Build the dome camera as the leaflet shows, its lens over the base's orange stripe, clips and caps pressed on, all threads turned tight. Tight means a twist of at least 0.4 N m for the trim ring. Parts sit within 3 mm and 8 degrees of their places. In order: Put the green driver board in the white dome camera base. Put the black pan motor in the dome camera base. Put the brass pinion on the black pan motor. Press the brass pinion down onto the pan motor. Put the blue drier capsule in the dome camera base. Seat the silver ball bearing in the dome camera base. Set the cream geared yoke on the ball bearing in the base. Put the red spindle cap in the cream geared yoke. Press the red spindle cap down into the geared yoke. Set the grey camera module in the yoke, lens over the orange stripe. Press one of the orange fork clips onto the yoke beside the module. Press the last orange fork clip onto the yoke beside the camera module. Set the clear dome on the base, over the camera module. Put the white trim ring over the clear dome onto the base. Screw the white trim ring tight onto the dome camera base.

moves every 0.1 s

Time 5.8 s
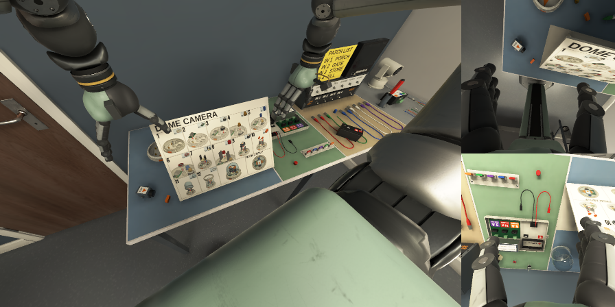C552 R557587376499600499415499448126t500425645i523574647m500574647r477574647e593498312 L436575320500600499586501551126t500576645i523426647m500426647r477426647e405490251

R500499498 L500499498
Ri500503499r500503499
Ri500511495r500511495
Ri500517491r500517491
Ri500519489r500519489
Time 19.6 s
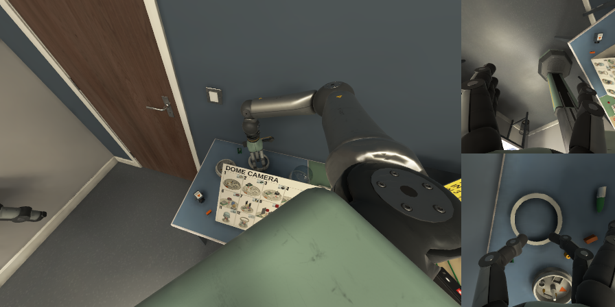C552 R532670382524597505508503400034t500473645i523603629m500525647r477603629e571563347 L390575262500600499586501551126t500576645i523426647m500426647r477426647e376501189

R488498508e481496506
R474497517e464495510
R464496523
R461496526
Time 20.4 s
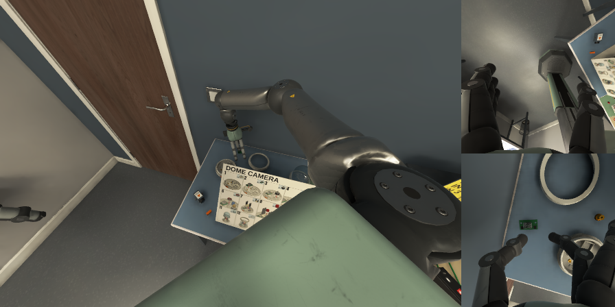C552 R506669399524597505508503400034t500473645i523603629m500525647r477603629e535564350 L390575262500600499586501551126t500576645i523426647m500426647r477426647e376500189

R488503508
R497500502
hold
hold
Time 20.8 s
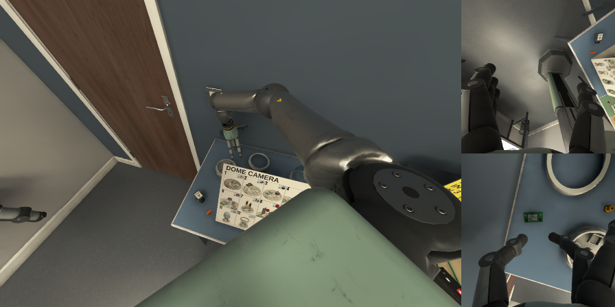C552 R503670402524597505508503400034t500473645i523603629m500525647r477603629e529566349 L391575261500600499586501551126t500576645i523426647m500426647r477426647e376501189

hold
hold
R508507504
R515516509
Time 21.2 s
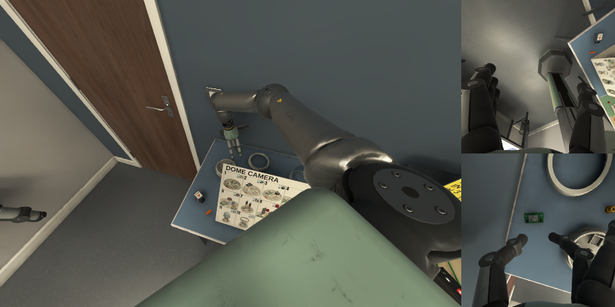C552 R504671403524597505508503400034t500473645i523603629m500525647r477603629e529567349 L390575262500600499586501551126t500576645i523426647m500426647r477426647e376501189

R515522508
R511523506
R506519502
R503513499
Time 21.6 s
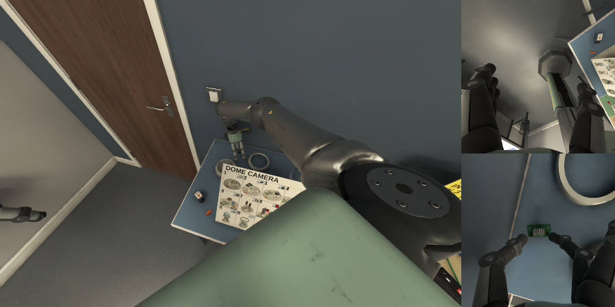C552 R508681406524597505508503400034t500473645i523603629m500525647r477603629e524575346 L390575262500600499586501551126t500576645i523426647m500426647r477426647e376501189

R501506498
hold
hold
hold
hold
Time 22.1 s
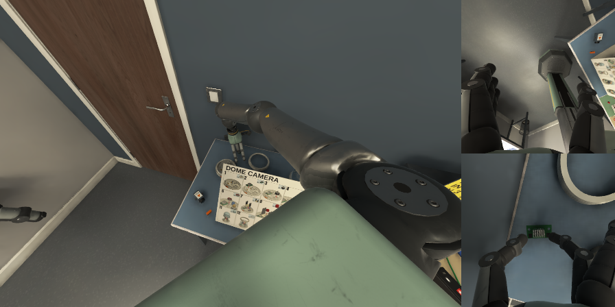C552 R508683406524597505508503400034t500473645i523603629m500525647r477603629e523577345 L390575262500600499586501551126t500576645i523426647m500426647r477426647e376501189

hold
R503499498
hold
hold
hold
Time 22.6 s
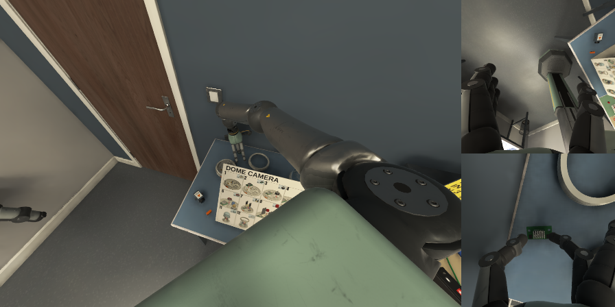C552 R509683406524597505508503400034t500473645i523603629m500525647r477603629e523577345 L390575262500600499586501551126t500576645i523426647m500426647r477426647e376501189

R500504497
R500509496
R500506496
hold
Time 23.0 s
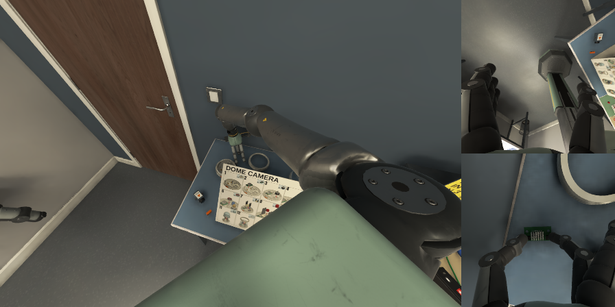C552 R509686406524597505508503400034t500473645i523603629m500525647r477603629e521579344 L390575262500600499586501551126t500576645i523426647m500426647r477426647e376501189

hold
R502499498
hold
hold
Rt500502500m500498500
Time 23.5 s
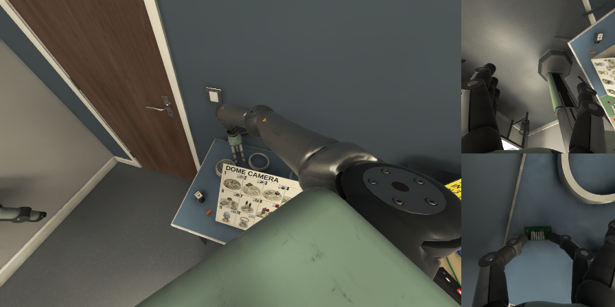C552 R508686406524597505508503400034t500473645i523603629m500525647r477603629e521580344 L390575262500600499586501551126t500576645i523426647m500426647r477426647e376501189

Rt500505500m500495500
Rt500505500
Rt500505500m500495500
Rt500505500m500495500
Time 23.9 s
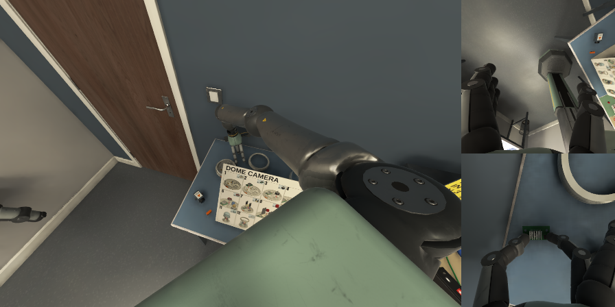C552 R508686406524597505508503400026t500477645i523603629m500521647r477603629e521580344 L390575262500600499586501551126t500576645i523426647m500426647r477426647e376501189

Rt500503499i500499501m500496499r500499501
Rt500505498i500495504m500490497r500495504
Rt500506498i500494505m500489496r500494505
Rt500506498i500494505r500494505
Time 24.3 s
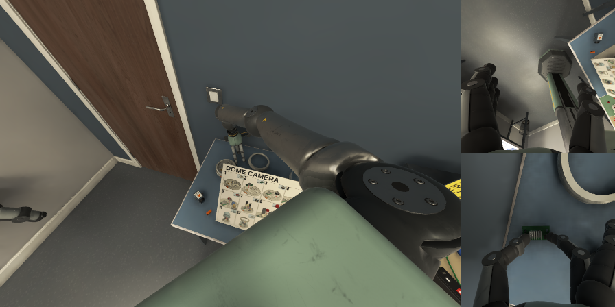C552 R508686406524597505508503400025t500478645i523599632m500521647r477599632e521579344 L390575262500600499586501551126t500576645i523426647m500426647r477426647e376501189

Ri500494505r500494505
Ri500494505r500494505
Ri500493505r500493505
Ri500493504r500493504
